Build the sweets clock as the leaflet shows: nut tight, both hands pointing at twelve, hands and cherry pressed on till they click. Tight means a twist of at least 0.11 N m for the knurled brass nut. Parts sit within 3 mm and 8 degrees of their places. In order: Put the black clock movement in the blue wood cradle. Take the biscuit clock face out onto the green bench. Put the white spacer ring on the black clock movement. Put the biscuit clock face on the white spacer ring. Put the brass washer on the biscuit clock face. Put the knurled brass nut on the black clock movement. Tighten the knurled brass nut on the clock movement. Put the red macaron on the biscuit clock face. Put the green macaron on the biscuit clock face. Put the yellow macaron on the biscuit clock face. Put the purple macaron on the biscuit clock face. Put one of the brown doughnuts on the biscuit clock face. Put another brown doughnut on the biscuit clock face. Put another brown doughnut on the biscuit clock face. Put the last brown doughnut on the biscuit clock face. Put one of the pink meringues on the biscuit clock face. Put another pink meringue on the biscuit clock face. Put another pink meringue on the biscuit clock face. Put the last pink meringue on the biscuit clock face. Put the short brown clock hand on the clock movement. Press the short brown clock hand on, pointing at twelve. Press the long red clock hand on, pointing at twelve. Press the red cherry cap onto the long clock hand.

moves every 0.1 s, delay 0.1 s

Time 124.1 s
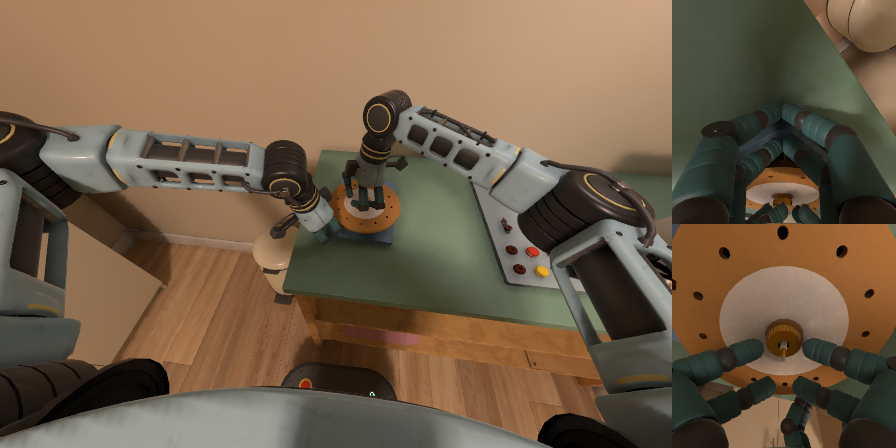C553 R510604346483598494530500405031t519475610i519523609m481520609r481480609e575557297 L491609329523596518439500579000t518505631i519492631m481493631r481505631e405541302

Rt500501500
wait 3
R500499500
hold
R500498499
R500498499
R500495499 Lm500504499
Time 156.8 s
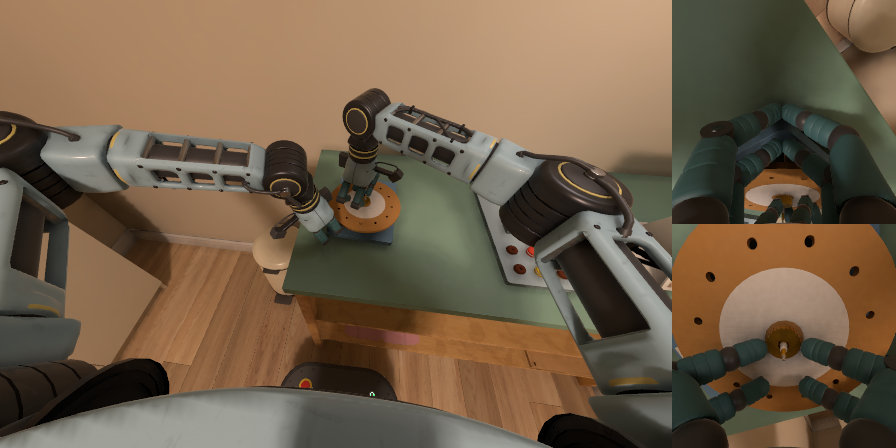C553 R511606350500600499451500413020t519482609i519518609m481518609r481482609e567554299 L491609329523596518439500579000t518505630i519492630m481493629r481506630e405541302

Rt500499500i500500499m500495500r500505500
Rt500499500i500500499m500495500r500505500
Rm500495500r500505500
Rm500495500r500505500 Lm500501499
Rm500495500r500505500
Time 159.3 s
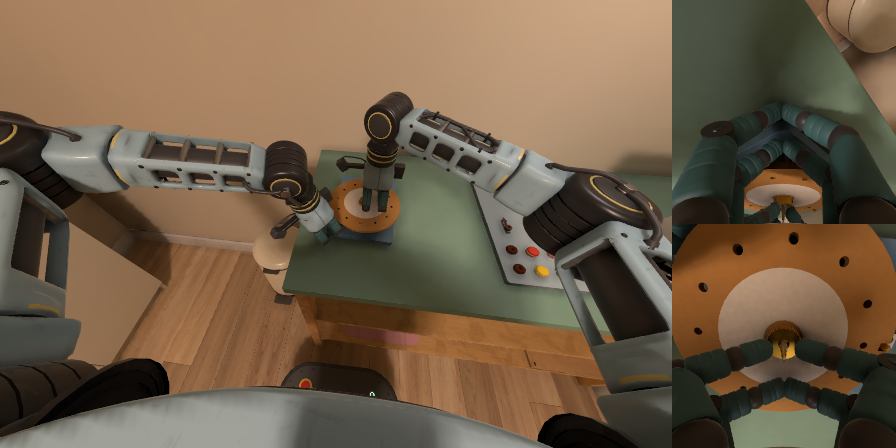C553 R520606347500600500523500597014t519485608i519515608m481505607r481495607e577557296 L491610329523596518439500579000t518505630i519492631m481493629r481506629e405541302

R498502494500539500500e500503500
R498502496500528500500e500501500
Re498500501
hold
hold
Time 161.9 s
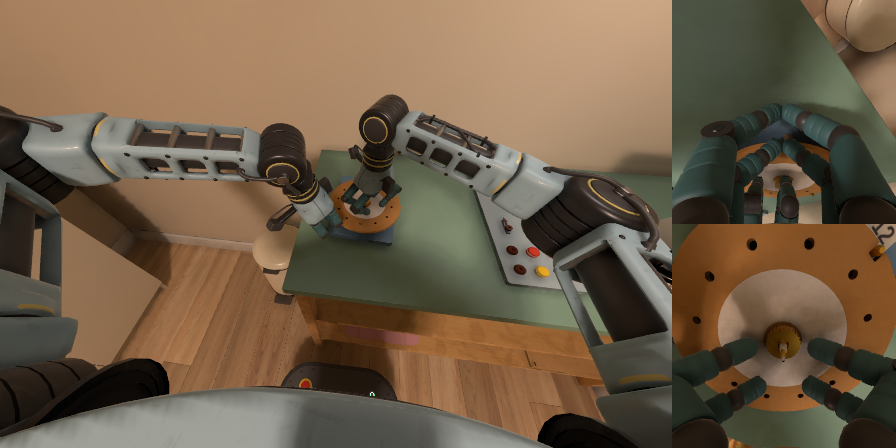C553 R518605344500600500585500553035t519474611i519525610m481524610r481476610e577558295 L490601328522596517439500579000t518505630i519492631m481492630r481506630e404538301

R532492487498506499500 L476454492499509502500m500503499e479485482
R551494479496512498500 L462458487497517504500
R566497473493521497500e549501475 L450468483496523506500
R574498470491528497500e552501469 L443478481496527508500
R577498468489534497500e550500465 L439487479496530509500
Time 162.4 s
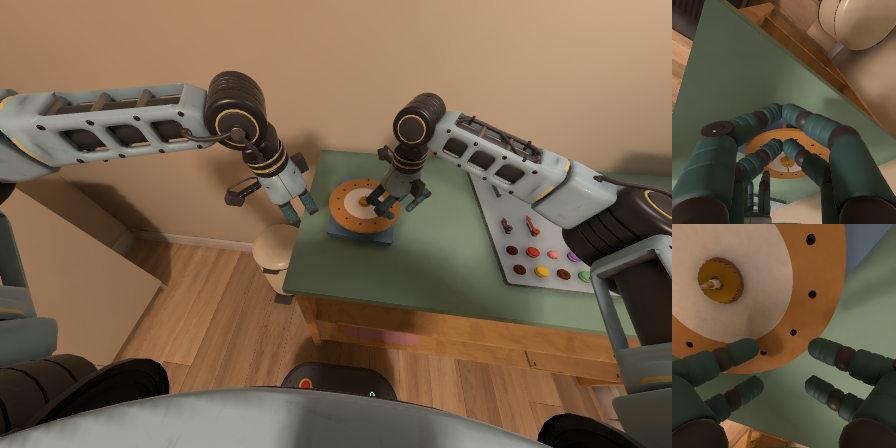C553 R538603336502600495593500536035t519474610i519525610m481525610r481475610e594558288 L475586324520597510458499591000t518505630i519492631m481492630r481506630e392535291

R579498468487536497500e547498462 L436493479497531510500
R579498468486537498500 L435497478498531510500r500497499
R580498468486537500500 L434499478498531511500
R580497469486538501500 L434500477499531511500
R580497469486538502500 L436500478499530511500
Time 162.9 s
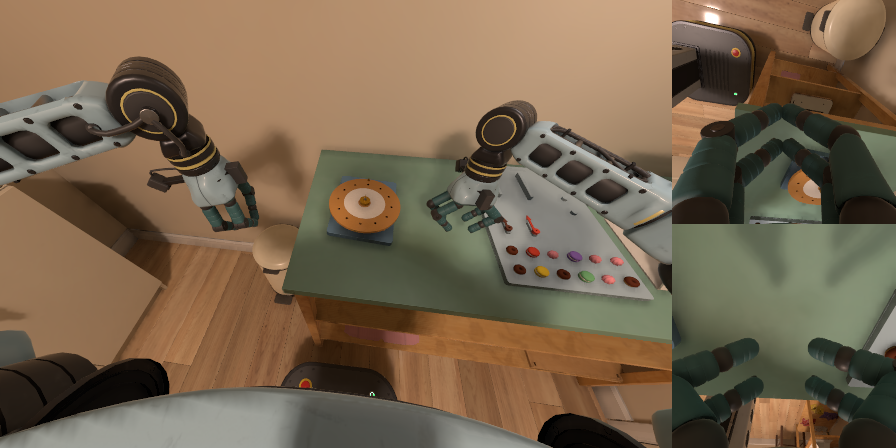C553 R570602323495597478599501484035t519474610i519525610m481525610r481475610e612557270 L448584315510600501501499600000t518505630i519492631m481492630r481506630e379541274

R581497470487537503500 L441500479500525509500i500504498
R579499471488535504500 L448500482500519507500
R570505475491528504500 L459501485500512505500
R558511479494520503500 L471500489500507503500
R538516486 L483501494
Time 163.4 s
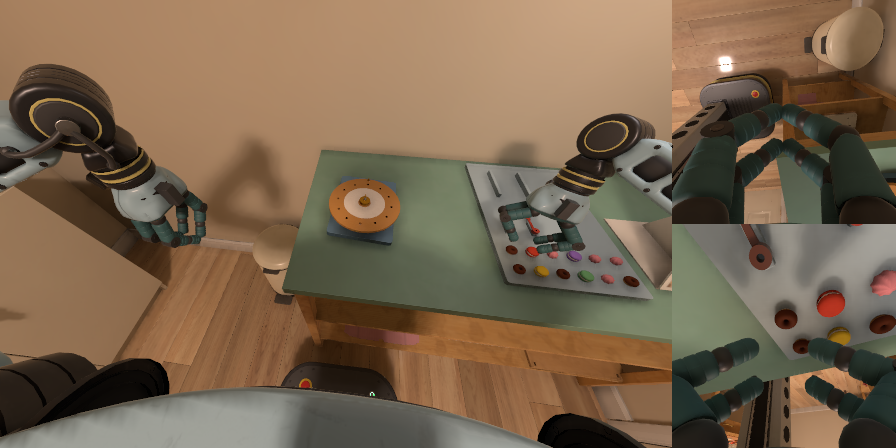C553 R600603313477592469582501443035t519474610i519525610m481525610r481475610e621557254 L428584309502600500526499596000t518505630i519492630m481492630r481506630e372548259

R521517492
R508512496
L498500499i500503499
R500502499
Lr500496499
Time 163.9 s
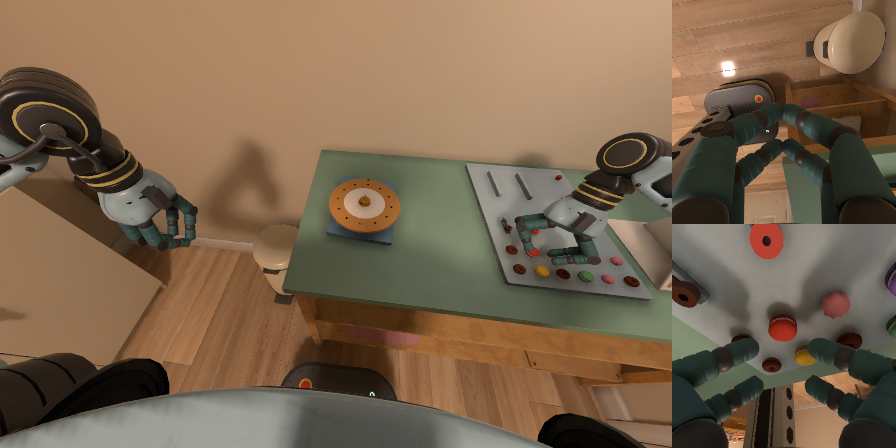C553 R605607311476592469580501440035t519474610i519525610m481525610r481475610e622557251 L426584308501600500528500596000t518505630i519492630m481492630r481506630e372549257

Lm500504499
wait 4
L499500500
hold
hold
hold
R498504499i500499500
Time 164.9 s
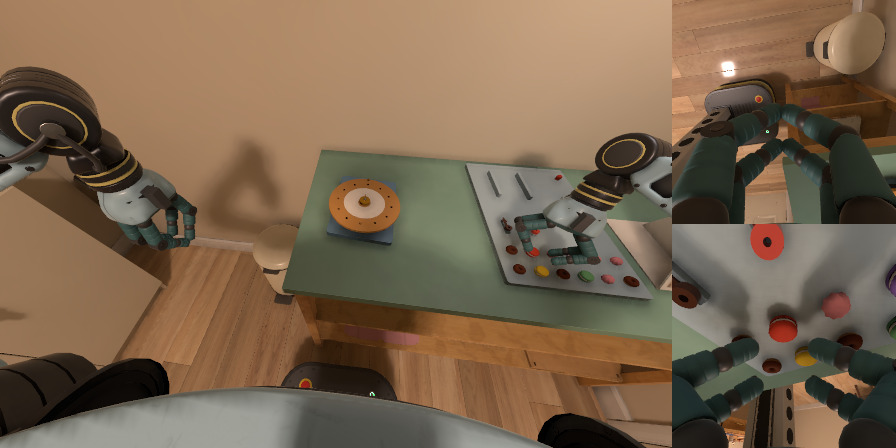C553 R605607311476592469580500440035t519474610i519525610m481525610r481475610e622557251 L426584308501600500528500596000t518505630i519492630m481492630r481505630e372549257

R497508498500501499500t500502499i500496499m500497499r500503499
R497511498i500499499m500499499r500501499 Lm500503499
R499510498t500503499i500496498m500496498r500504498
R500508498500500500500t500501500i500501500m500500499r500500499
R500506499m500501500r500499500
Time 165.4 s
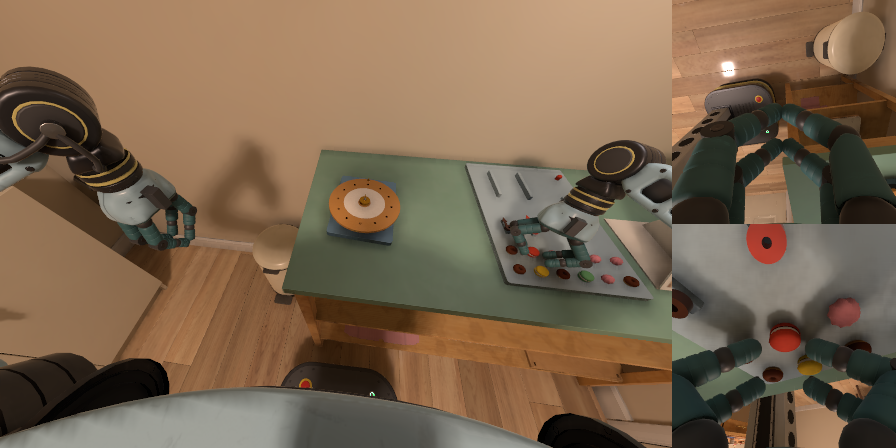C553 R604611310477592469579500439029t519477609i519522608m481523608r481477608e622558251 L426584308501600500528500596000t518505630i519492630m481492630r481505630e372549257

R500504499t500499500m500501501r500499501
hold
hold
hold
hold
Rt500504501i500495501m500495500r500505500
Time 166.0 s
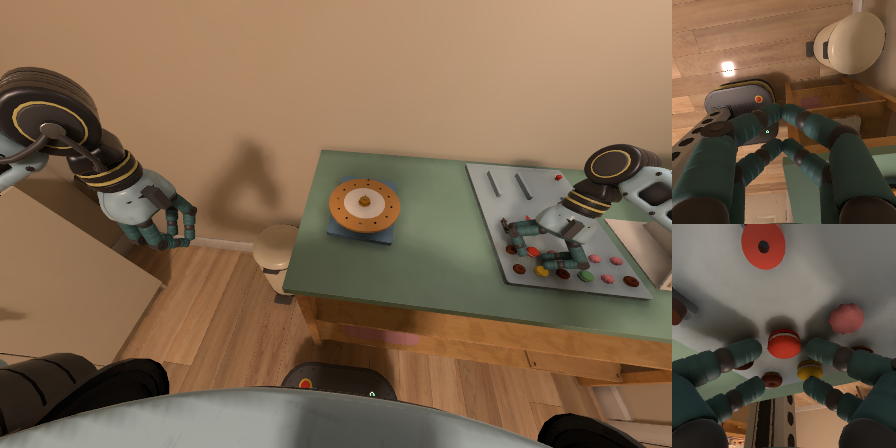C553 R604612311477592469579500439031t519477609i519524609m481524609r481476609e622558251 L426584308501600500528500596000t518505630i519492630m481492630r481505630e372549257

hold
Rt500505500i500495500m500495500r500505500
Rt500505500i500495500m500495500r500505500
Rt500505500i500495500m500495500r500505500
Rt500499500i500501500m500495500r500505500
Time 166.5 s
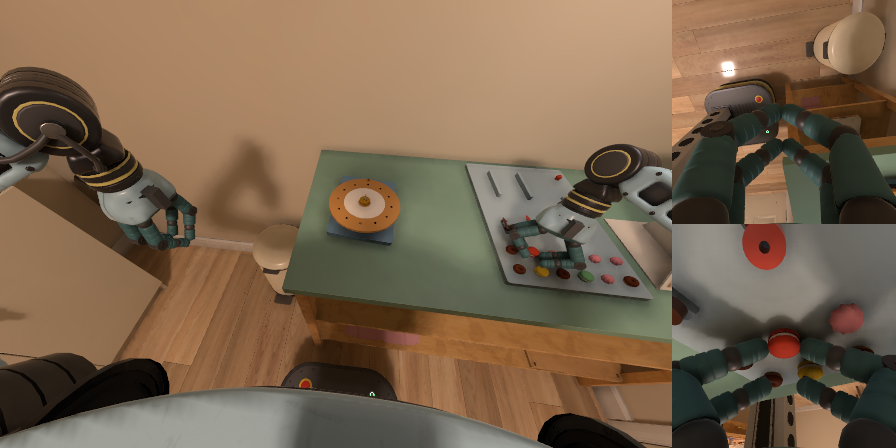C553 R604612311477592469579500439020t519482609i519518609m481517609r481483609e622558251 L426584308501600500528500596000t518505630i519492630m481492630r481505630e372549257

Ri500501500m500495500r500505500
Rm500495500r500505500
Rm500495500r500505500
Rm500495500r500505500
Rm500495500r500505500
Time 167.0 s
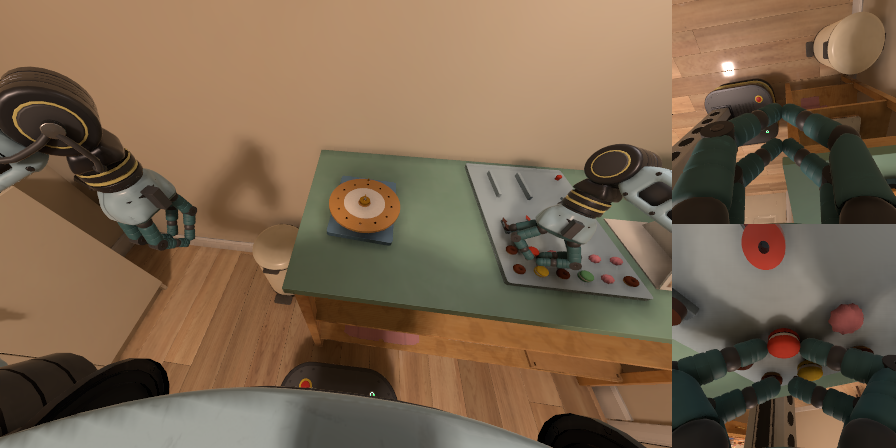C553 R604612311477592469579500439022t519481609i519519609m481509609r481491609e622558251 L426584308501600500528500596000t518505630i519492630m481492630r481505630e372549257

Rm500495500r500505500
Rt500501500i500498499m500499499r500501499
Rt500503499i500495498m500498497r500502497
hold
R500499499t500503499m500497498r500503498
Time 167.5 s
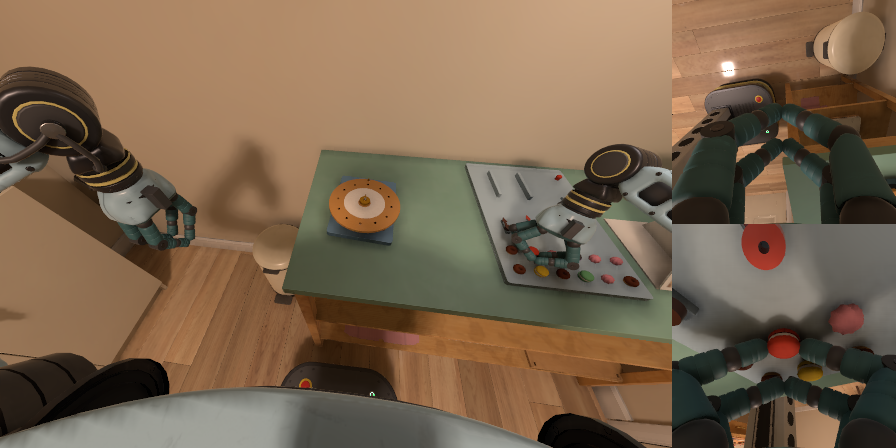C553 R604612310477592469579500439019t519482608i519518609m481507608r481493608e622558251 L426584308501600500528500596000t518505630i519492630m481492630r481505630e372549257

R500498499
R500497500
R499493500
R499486500
R495478501500498500500
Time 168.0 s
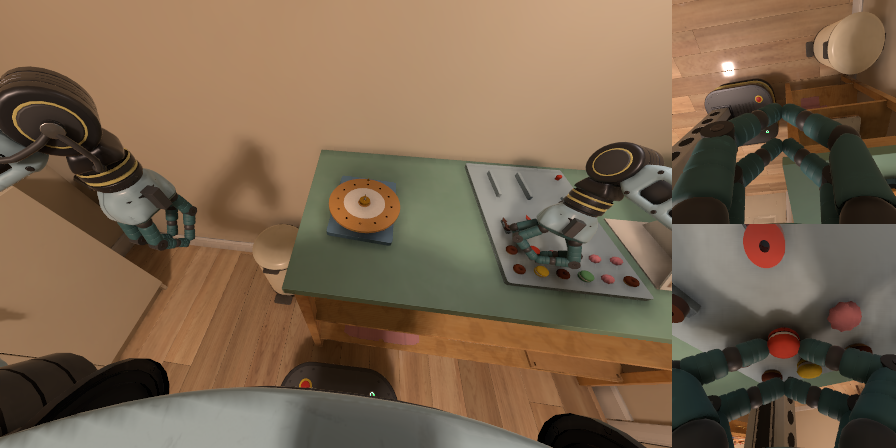C553 R604611311476592469579500439019t519482609i519518609m481506608r481494608e622558251 L426584308501600500528500596000t518505630i519492630m481492630r481505630e372549257

R485470506500491500500e496492515
R475468512500483500500
R469474516500474500500
R467483518499467500500e483495538
R468490518499462500500e481489539
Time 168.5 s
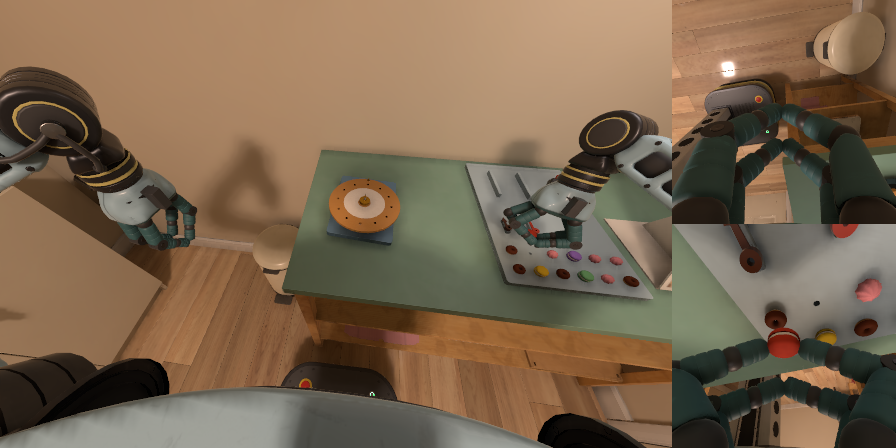C553 R595600315485592464592500461019t519482609i519518609m481506608r481494608e618556260 L426584308501600500528500596000t518505630i519492630m481492630r481505630e372549257

R469495518500459500500e480482537 Le500500500
R469497519500458500500e478477534 Le500501500
R469498520500458500500e476475532
R470499521500458500500e473471531
R470499521501458500500e471471530
